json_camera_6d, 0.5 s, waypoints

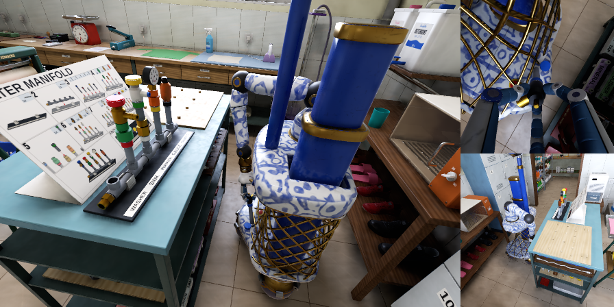R 98 231 1107, 12 96 25, -98 7 21, 24, tips 0 -22 146, 17 9 146, -17 9 146. Base. Camera 1235, 6 -81 -58
{"arm": {"position": [0.098, 0.231, 1.107], "rotation": [-0.183, 0.271, -0.945, -0.976, 0.068, 0.209], "gripper": 0.024, "thumb": [0.000, -0.022, 0.146], "index": [0.017, 0.009, 0.146], "middle": [-0.017, 0.009, 0.146]}, "base": [0.000, 0.000, 0.000]}

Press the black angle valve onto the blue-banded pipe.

{"arm": {"position": [0.093, 0.236, 1.104], "rotation": [-0.431, 0.274, -0.860, -0.895, -0.005, 0.447], "gripper": 0.009, "thumb": [0.000, -0.001, 0.135], "index": [-0.007, -0.008, 0.129], "middle": [0.006, -0.005, 0.131]}, "base": [0.000, 0.000, 0.000]}
